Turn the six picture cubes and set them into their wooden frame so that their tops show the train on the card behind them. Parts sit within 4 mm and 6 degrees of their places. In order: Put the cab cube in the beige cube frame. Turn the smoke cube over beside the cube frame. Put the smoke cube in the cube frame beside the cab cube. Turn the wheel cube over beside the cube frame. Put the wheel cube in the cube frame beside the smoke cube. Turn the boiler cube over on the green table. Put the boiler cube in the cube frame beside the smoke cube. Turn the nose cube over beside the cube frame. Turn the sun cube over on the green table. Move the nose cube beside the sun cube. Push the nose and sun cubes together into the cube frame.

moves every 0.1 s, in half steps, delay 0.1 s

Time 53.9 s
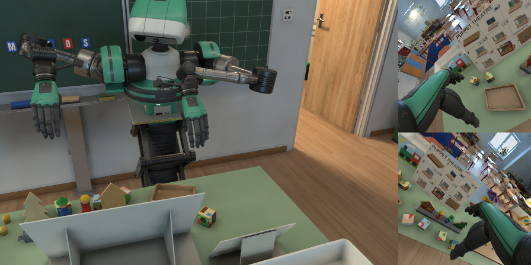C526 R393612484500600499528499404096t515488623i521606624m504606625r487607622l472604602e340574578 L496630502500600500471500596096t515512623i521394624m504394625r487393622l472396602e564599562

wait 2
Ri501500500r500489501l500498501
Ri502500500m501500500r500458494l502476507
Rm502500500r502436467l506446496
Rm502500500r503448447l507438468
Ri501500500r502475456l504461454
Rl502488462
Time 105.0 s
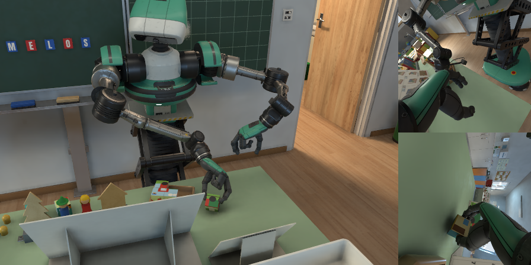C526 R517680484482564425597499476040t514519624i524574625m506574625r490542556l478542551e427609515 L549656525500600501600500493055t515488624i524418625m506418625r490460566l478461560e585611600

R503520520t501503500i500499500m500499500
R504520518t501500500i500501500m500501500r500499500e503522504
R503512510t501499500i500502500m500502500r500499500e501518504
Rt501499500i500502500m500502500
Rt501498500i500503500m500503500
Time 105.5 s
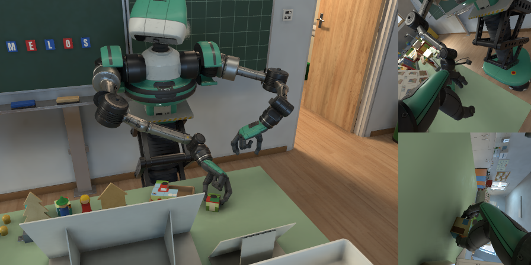C526 R517683487482564426597499476044t515517624i524577625m506577625r490541556l478542551e428613516 L549656525500600501600500493055t515488624i524418625m506418625r490460566l478461560e585611600

R498498502502500500500t500495500i500505500m500505500r500500502l500499501
R500498500510500499500t500491500i500508500m500508500r500499504l500499502e488506498
R499496494522500495500r500501505l501498505e475504495
R496496488537500491500r500499506l501499503
R496492486551500487500l501498505
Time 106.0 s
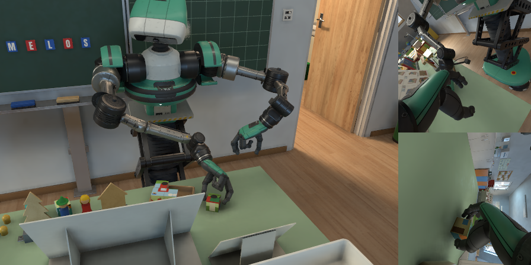C526 R517684487484576437597500476061t515508624i524585625m506585625r490541561l478540555e423613515 L549656525500600501600500493055t515488624i524418625m506418625r490460566l478461560e585611600

R496492486558500484500r500498503l500499504
R496490484560500484500r500500502l500499504 L500500500
R496492482558502484500r500500502
R498492484554502485500
R498496488545500486500
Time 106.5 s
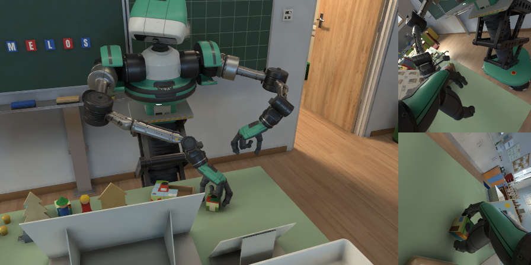C526 R517683485496599486597500476062t515508624i524585625m506585625r490540565l478539559e416611513 L549656525500600501600500493055t515488624i524418625m506418625r490460566l478461560e585611600

R499496492531500490500
R498498498516500496500
hold
hold
hold
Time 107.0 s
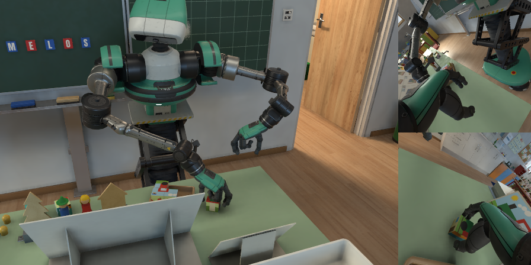C526 R517682484500600500597500477062t515508624i524585625m506585625r490540566l478539559e415614514 L549656525500600501600500493055t515488624i524418625m506418625r490460566l478461560e585611600

hold
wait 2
R500492500t500502500m500499500
R498484500500498502500t500506500i500497500m500497500r500500499l501500499
Rt500502500i500498500m500498500r500500501l501500500
Rt500506500i500493500m500493500
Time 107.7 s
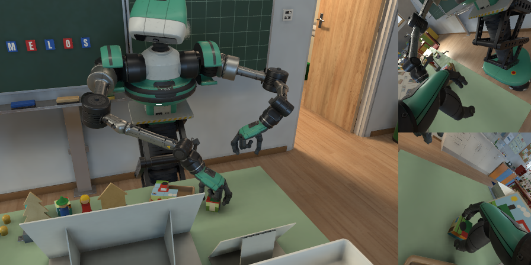C526 R516681484500600500597500478057t515511624i524583625m506583625r490540565l479539559e415613514 L549656525500600501600500493055t515488624i524418625m506418625r490460566l478461560e585611600

R500498500t500510500i500489500m500489500r500500501
Rt500503500i500499500m500499500
Rt500508499i500497499m500497499r500501498l500500498
Rt501512498i499496499m500496498r500500497
Ri499493499m500493498r500500497l501500497
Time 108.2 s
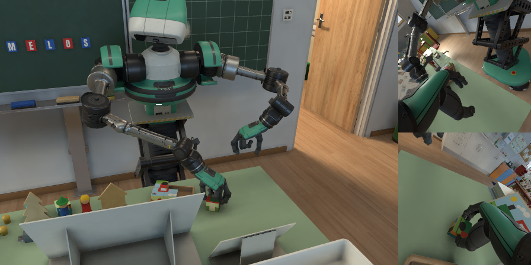C526 R516680484500600500597501477042t515520624i524577625m506577625r490540565l479539558e415613514 L549656525500600501600500493055t515488624i524418625m506418625r490460566l478461560e585611600

Rr500500497
Rt500510499r500500497l501501497
Rm500495500r500500497
R498490502r500500497l500500498
R496480503r500500497l500500498e493482495
R489462508500498500500
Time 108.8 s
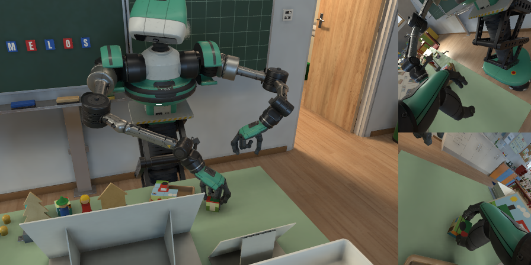C526 R516679485500600500597501477041t515520624i523576625m506576625r490540560l479540554e414611513 L549656525500600501600500493055t515488624i524418625m506418625r490460566l478461560e585612600

R478448515500494500500
R461442523500492500500r500501498l500501498
R444448534500490500500
R429466544500488500500
R422482549502488500500m500494498r499501499l500501499e419484511
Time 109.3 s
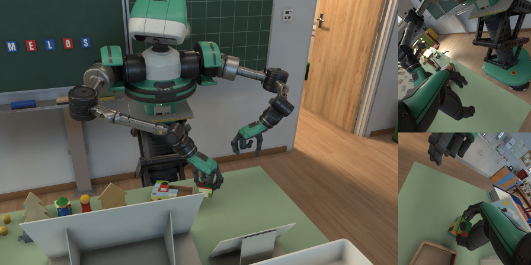C526 R506666491500600499599500484041t515520624i523576625m506576625r491541557l479541551e399604513 L549656525500600501600500493055t515488624i524418625m506418625r490460566l478461560e585612600

R428494546502490500500
R439500539502492500500
R457502528502494502500m500495499r500502499
R474502518502496502500
R489500508
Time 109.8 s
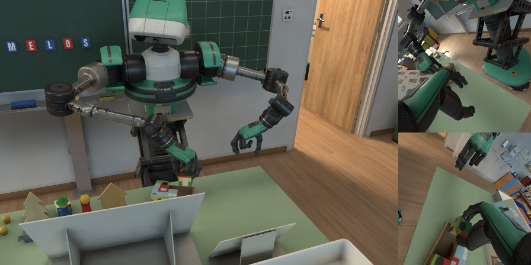C526 R490665501500600500600500492041t515520624i523576625m506575625r490543556l478542551e384603516 L549656525500600501600500493055t515488624i524418625m506418625r490460566l478461560e585612600

hold
hold
hold
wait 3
R490502501498498500500
R482506500
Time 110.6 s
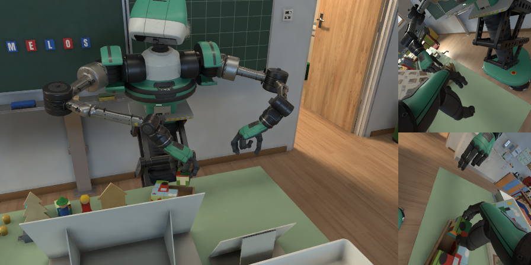C526 R488666501500600500600500493041t515520624i523576625m506575625r490543556l478542551e383603517 L549656525500600501600500493055t515488624i524418625m506418625r490460566l478461560e585612600

R486516502498498500500
R496524501
R500526500
R500524498
R499514494
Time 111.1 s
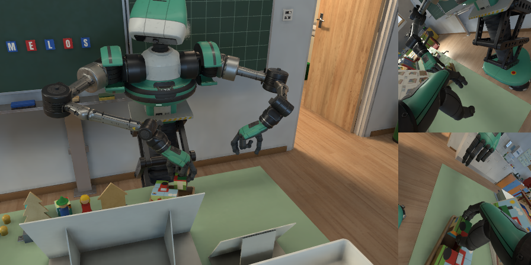C526 R487672501499600499600500493041t515520624i523576625m506575625r490543556l478542551e382606517 L549656525500600501600500493055t515488624i524418625m506418625r490460566l478461560e585612600

R499504492
R499502494
R500506498
R500514500
R500522500e504502499
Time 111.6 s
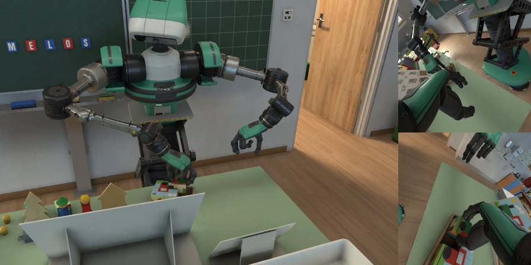C526 R487675500499600499600501493041t515520624i523576625m506575625r490543556l478542551e383607517 L549656525500600501600500493055t515488624i524418625m506418625r490460566l478461560e585612600

R498522502
R500518502
R500518502
R500512500
hold
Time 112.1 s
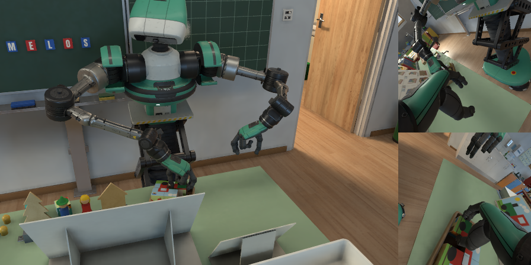C526 R487679500500600499600500494041t515520624i523576625m506575625r490543556l478542551e384608517 L549656525500600501600500493055t515488624i524418625m506418625r490460566l478461560e585612600

hold
hold
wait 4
Rt500505499i500498500m500497499 L515500504
Rt499500500i500499500m500499500 L532500510
R500500502t500499500i500501500m500501500 L557500517
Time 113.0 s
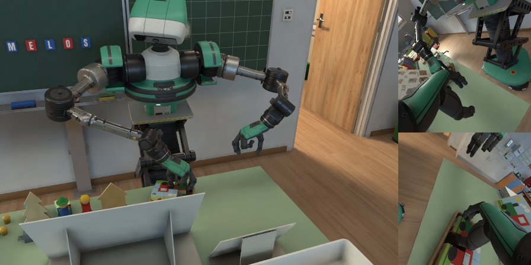C526 R487679500500600499600500493042t515518625i523576625m506576625r490543556l478542551e383609517 L554656526500600501600500493055t515488624i524418625m506418625r490460566l478461560e586611601

Rt500499500i500502500m500502500 L580500522
Rt500498500i500503500m500503500 L597500527
R500498500t500497500i500503500m500503500 L603500530
R500490500t500493500i500505500m500505500r500499504l500499503 L599500527498500500500
R500478500t500495500i500503500 L586500525
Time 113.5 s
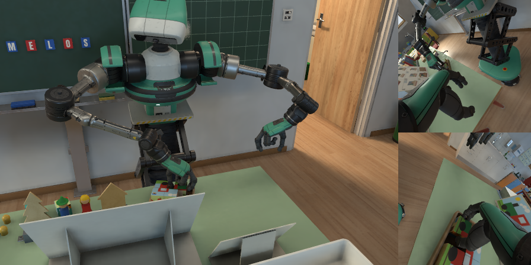C526 R487678500500600499600500493052t515514625i523581625m506581625r490542558l478541552e383608517 L580657534499600499600501493055t515488624i524418625m506418625r490460566l478461560e587609608

R496462499i500502500r500498507l501498506 L563500520e502490502
R488452498498498500500t500498500i500501500l500499504 L540500511
R469454496494496501500t500496500i500504500m500503500r500500504l500500502 L521498505
R445466493492494499500r500500502l500500502
R418480487488490500500r500500502
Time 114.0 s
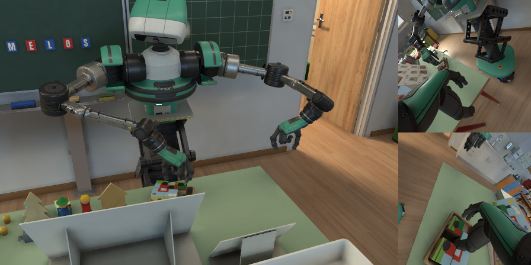C526 R480668499500600495600500496060t515509625i523585625m507584625r490541564l478540557e376604520 L588657536499600500600500493055t515488624i524418625m506418625r490460566l478461560e587608608

R395496484484486500500e416490552
R385504483482484500500r500499502l500500502e416492562
R381506484482484500500e419496572
R381506484482484498500e424496579
R380508482482486498500
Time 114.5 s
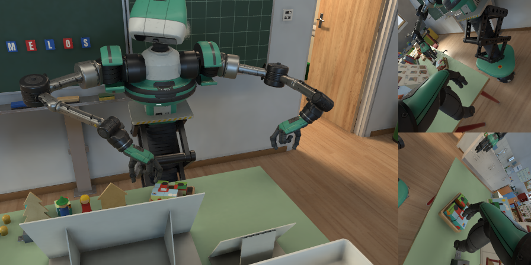C526 R446668493504597476599499512062t515508625i523585625m507585625r490540566l478540559e353602538 L588657536500600500600500493055t515488624i524418625m506418625r490460566l478461560e587608608

R379508482482486498500
R379508482482484498500
R379508482482484498500
R379508482482484498500
R378508480482484498500
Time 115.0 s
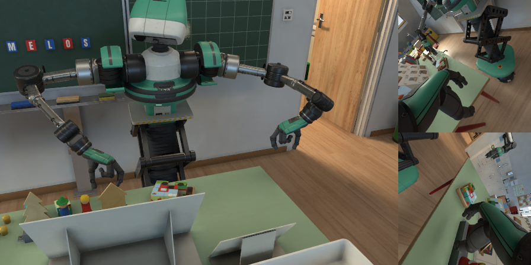C526 R417670488510592463597499525062t515508625i523585625m507585625r490540566l478540560e340600560 L588656536500600500600500493055t515488624i524418625m506418625r490460566l478461560e587608608

R378508480483484496500
R379508482483484496500
R379508482481484496500
R380508482481484494500
R382508482483484494500
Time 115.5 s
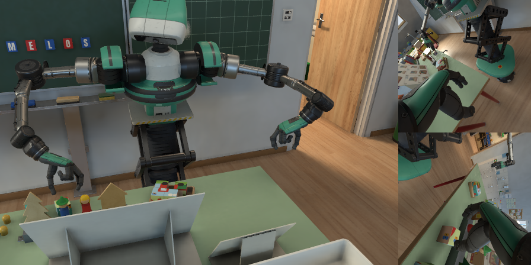C526 R384672483522584450592499539062t515508625i523585625m507585625r490540566l478540560e337599569 L588657536500600500600500493055t515488624i524418625m506418625r490460566l478461560e587608608

R389508483483486494500
R403508485485488496500
R430506487490490497500
R455504492494494499500
R479500497 L500500500
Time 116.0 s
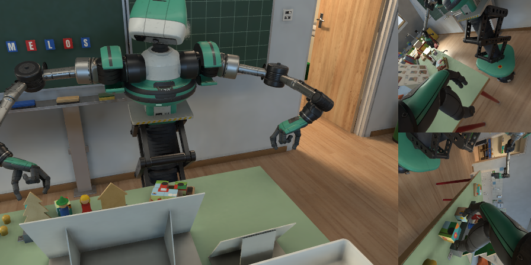C526 R361673478531577444588500548062t515508625i523585625m507585625r490540566l478540560e339600565 L588657536500600500600500493055t515488624i524418625m506418625r490460566l478461560e587608608

hold
hold
R500500500
hold
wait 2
R507506493498498500500
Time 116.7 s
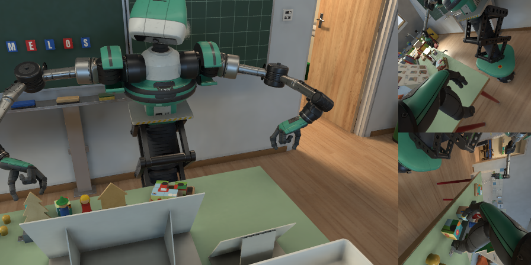C526 R361673478531577444588500548062t515508625i523585625m507585625r490540566l478540560e339600565 L588657536500600500600500493055t515488624i524418625m506418625r490460566l478461560e587608608

R512516486t500502500i500497500m500497500
R512528482t500503500i500498500m500498500
R510536483t501507500i500496500m500496500r500501498l501500498
R508534487t501500500i500499500m500499500r500501500l501499500
R507526491t500504500i500497500m500497500r500500499l501500500
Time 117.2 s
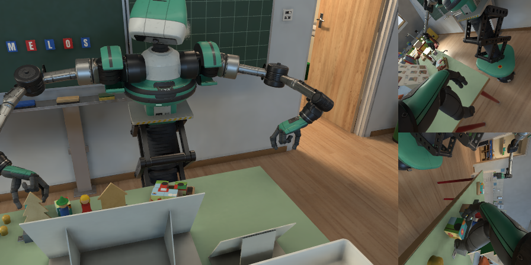C526 R364681474531576444587500549055t516512625i523582625m506582625r490541565l479539559e341602558 L588657536500600500600500493055t515488624i524418625m506418625r490460566l478461560e587608608

R504514497t500501500r500500501l500500501
R500504500t500507500i500492500m500492500
Rt500509500i500495500m500495500
Rt500504500i500495500m500495500
Rt499500500i500495500m500495500
